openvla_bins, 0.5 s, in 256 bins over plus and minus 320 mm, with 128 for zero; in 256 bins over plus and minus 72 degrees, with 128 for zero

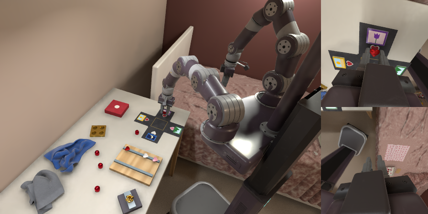R 379 -140 1230, -9 77 63, 19 -61 77, 20. L 28 32 1350, -9 77 63, 92 31 -24, 28. Base. Camera 1676, 9 -77 -63

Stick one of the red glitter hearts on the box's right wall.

128 128 128 128 128 128 53 128 129 128 128 128 128 69 128 128 128
